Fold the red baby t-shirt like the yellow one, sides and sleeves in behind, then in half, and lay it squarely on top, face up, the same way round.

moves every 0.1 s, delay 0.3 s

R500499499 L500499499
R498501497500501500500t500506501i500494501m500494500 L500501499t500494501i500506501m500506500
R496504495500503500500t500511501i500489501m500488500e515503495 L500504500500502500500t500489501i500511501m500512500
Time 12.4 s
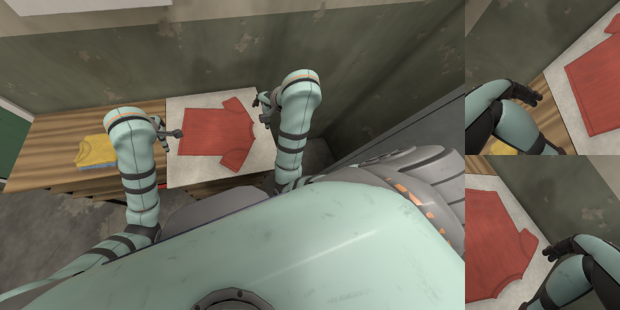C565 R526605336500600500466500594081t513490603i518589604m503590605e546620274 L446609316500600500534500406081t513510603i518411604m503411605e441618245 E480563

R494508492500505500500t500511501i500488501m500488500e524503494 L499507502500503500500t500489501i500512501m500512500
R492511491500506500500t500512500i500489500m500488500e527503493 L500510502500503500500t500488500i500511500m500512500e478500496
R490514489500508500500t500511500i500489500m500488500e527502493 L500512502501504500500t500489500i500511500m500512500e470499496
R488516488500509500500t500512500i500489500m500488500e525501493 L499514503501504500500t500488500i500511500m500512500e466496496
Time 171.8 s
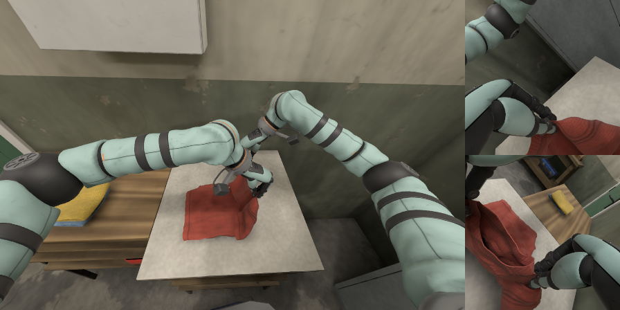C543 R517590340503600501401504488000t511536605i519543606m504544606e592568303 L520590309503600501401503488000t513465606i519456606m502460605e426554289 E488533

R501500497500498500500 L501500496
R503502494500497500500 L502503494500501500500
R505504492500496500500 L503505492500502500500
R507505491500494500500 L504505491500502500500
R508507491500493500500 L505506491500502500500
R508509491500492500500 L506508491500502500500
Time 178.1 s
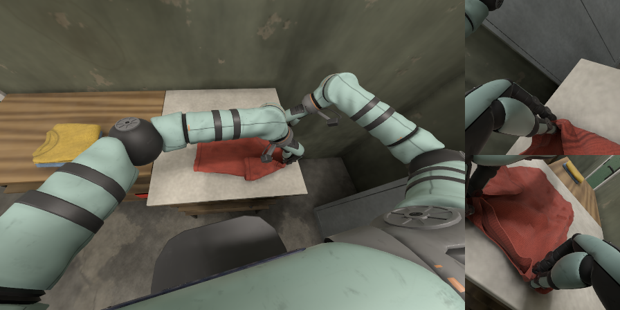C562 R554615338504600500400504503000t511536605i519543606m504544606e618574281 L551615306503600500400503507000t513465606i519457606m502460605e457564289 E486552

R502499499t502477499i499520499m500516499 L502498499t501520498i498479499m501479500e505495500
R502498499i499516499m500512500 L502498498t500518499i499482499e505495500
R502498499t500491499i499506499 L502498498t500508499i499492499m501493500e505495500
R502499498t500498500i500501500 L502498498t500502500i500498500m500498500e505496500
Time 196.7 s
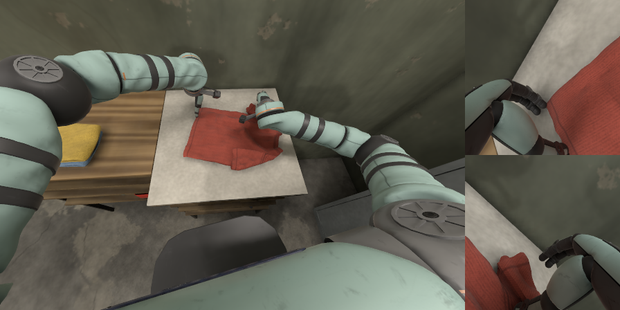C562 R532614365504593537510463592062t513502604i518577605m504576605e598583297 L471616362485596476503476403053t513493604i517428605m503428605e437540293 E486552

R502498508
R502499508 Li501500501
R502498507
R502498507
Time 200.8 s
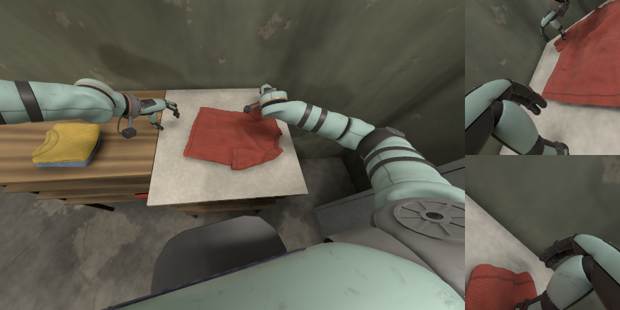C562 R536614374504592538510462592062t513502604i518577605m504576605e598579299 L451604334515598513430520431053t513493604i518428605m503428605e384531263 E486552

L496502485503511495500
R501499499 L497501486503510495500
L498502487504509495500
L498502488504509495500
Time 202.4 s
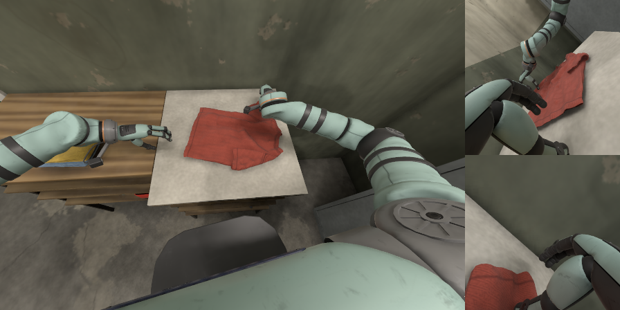C562 R536614374504592538510462592062t513502604i518577605m504576605e598580299 L447608317542590514415544471053t513493604i518428605m503428605e374563244 E486552

L501499499
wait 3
R501495499t500506500i500494500m500494500 L501498499500499500500t500494500i500506500m500506500
R501493500t500511500i500489500m500489500 L502497499500498501500t500488500i500512500m500511500
R501492500t500512500i500488500m500488500 L503497499499497501500t500496500i500503500m500501500
R501490500t500507500i500493500m500493500 L503498498499496501500t500490499i500506500m500502500
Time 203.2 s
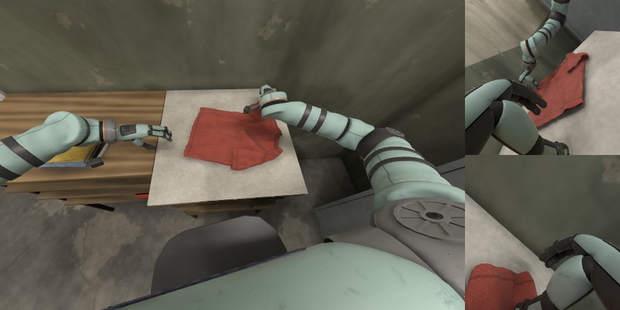C562 R536614374504592538510462592060t513503604i518576605m504575605e598579299 L447608317541590515415544470051t513493604i518429605m503429605e374563244 E486552

R501489500t500505500i500497500m500499500 L503497498499495502500t500498500m500504500
R500490499t500499500i500498500m500499500 L503497498499495502500t500497500m500505500
R500490499t500503500i500497500m500497500 L503498498499495502500t500498500i500503500m500505500
R501490499t500505499i500496499m500498499 L504497499499494502500t500493499i500504499m500501499
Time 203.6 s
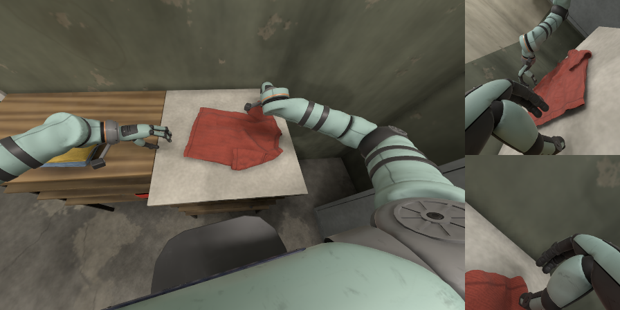C562 R536610375504592538510462592038t513514605i518565605m504564605e598578300 L449608317538591516416542465034t513483604i518437605m503435605e374560244 E486552

R501491499499497500500t501515497i499491498m500495499 L505497499499494502500t500499500i500501500m500502500
R500491498498493500500t500501500i500499500m500500501 L505497498499494502500t500497500i500502500m500502500
R499491494497490499500t500506499i500496500m500497500 L505497498498493503500t501490498i500507499m500505499
R498492491497488499500t499494501i500504501m500501501 L505498498498493503500t500502500i500500501m500501500
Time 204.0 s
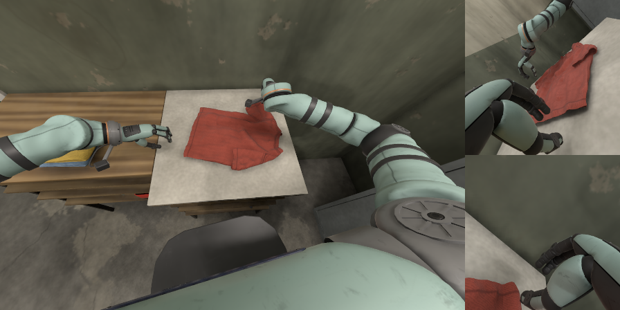C562 R536607375503593537508463592029t513519604i518560604m504562604e599576300 L450607317534592517418538457026t513479604i518441605m503439605e373556245 E486552

R497493487496486499500 L505498498499492503500i500498501
R496493483496486499500 L506497497499492503500m500498501
R496492481496486499500 L507497497498493503500i500498500e506479512
R495493479496486499500 L507498496498493503500e501506502
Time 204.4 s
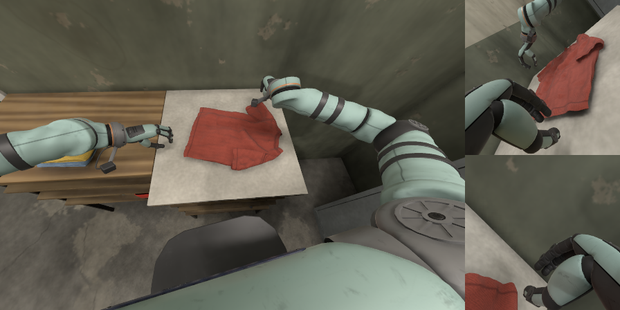C562 R535604371499594533491467594029t513519604i518560605m504561605e604571299 L452607317528594519422534447024t513478604i518442605m503442605e374546248 E486552

R493493476495485499500 L507499497498492503500e498520498
R491494473495484499500 L506498498498491503500
R491495473495484499500 L507498498498490502500
R491495473495484499500 L508499498498490502500
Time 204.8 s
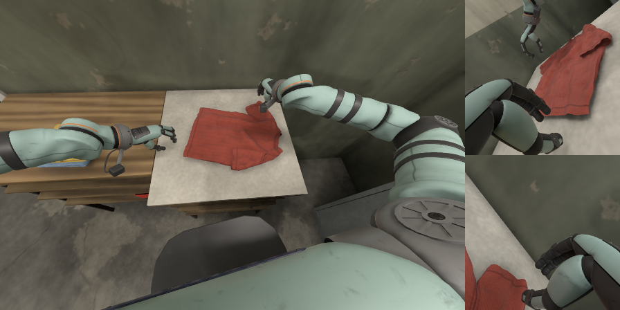C562 R532601362494596526469474591032t512517604i517561605m504562605e610564296 L454607316522596519428529437028t513481604i518440605m503441605e374545250 E486552

R491496473495484499500 L508500498498490502500
R491497474496484499500 L509500497498490501500
R490499474497483499500e502489499 L510500497498490501500
R489500474498484498500 L510500497498490502500
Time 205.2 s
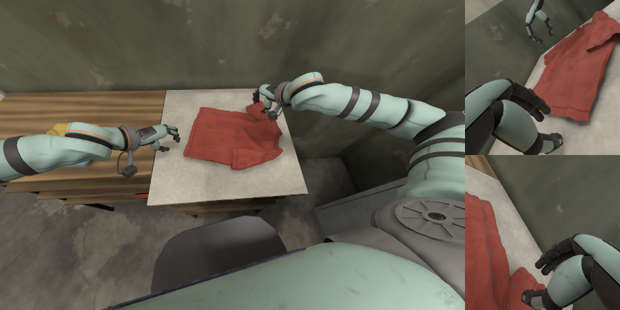C562 R528600349490598517447480583032t512517604i517561605m504562605e613559294 L457607315516597518437524426028t513481604i518440605m503441605e375552251 E486552

R488500473498484498500 L510501497498490502500
R487501471498484498500 L510502496498491501500
R487502472498485498500 L509502497498491501500
R487502472498485499500 L509501498498491501500
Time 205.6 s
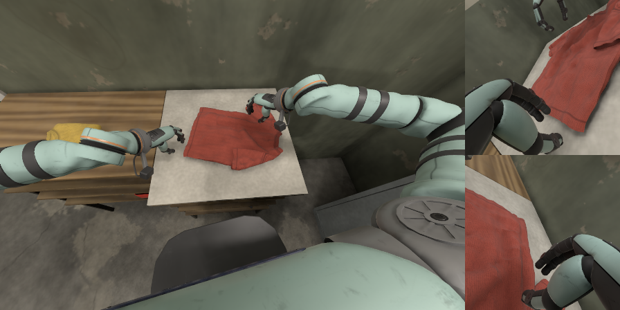C562 R523600338490599511428485567032t512517604i517561605m504562605e615555294 L462608314511598517449520416028t513481604i518440605m503441605e378558255 E486552

R487502474499485499500 L508501498498491502500
R487503476499485498500 L507502497498491502500
R488503479498486498500 L506503498497491501500
R489503481498486498500 L505502498497492501500
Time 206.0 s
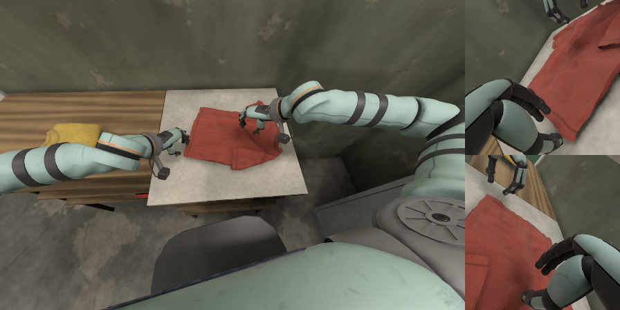C562 R517602326490599507414488549032t512517604i517561605m504562605e613556295 L465609314507599515461516409028t513481604i518440605m503441605e383563261 E486552

R490503484499487499500 L504501498499493501500
R492503488499488499500 L503502498499495501500
R493503490499490499500 L502502499499496501500
R494503493499492499500 L501502499499497500500
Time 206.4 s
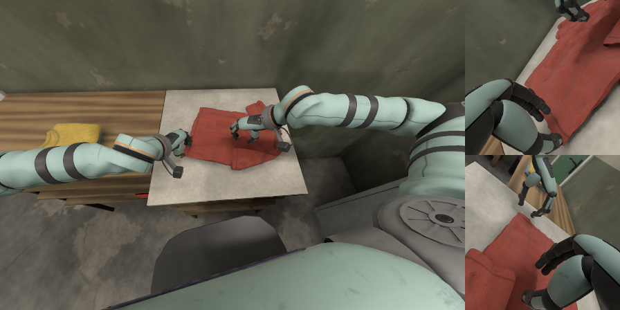C562 R512604318492600503405491530032t512517604i517561605m504562605e610557298 L467610313503599512472513405028t513481604i518440605m503441605e387566265 E486552

R495504495500494500500 L501502499499498500500
R495505495500495500500 L501502499499498500500
R496506495500496500500 L501501499499497500500
R497506496500496500500 L501501499
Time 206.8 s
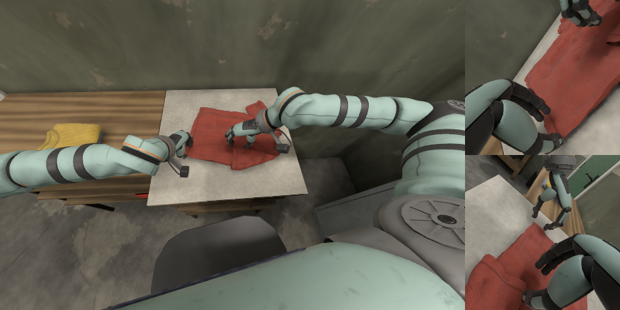C562 R510606315492600501402492517032t512517604i517561605m504562605e608559300 L468612313502599510477511403028t513481604i518440605m503441605e389567266 E486552

R498505497500496500500 L501501499500498500500
R498504497500497500500 L500501499500498500500
R498503498500497500500 L500501499500498501500
R498503499
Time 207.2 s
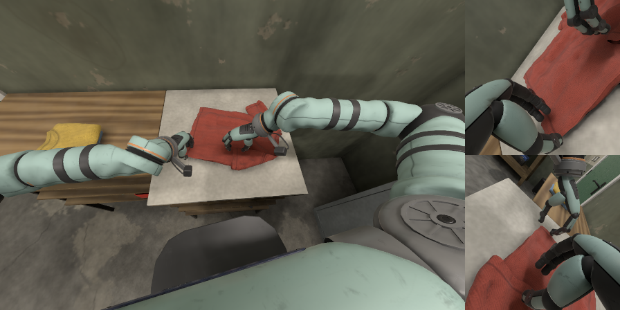C562 R508609313492600500401492511032t512517604i517561605m504562605e606561300 L469613313502600509481510402028t513481604i518440605m503441605e390568267 E486552

R499502499500499500500 L500499499
L500499499
hold
hold
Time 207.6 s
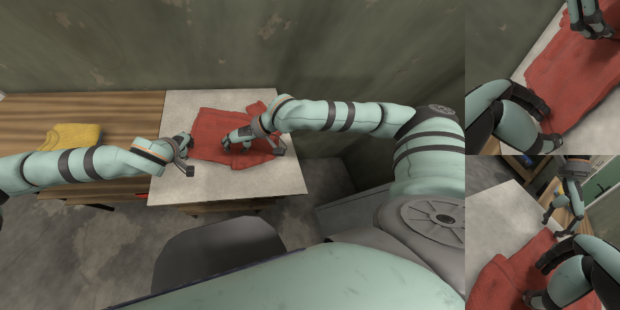C562 R508611313492600500401492508032t512517604i517561605m504562605e606562301 L469614313501600509482509402028t513481604i518440605m503441605e391569267 E486552

R499499499501500499500 L500499498
R499500500501500497500 L500500498
R499501500500500496500 L499501498500500499500
R499502500500500496500 L499501497
R499503500500499495500 L500501497501499499500
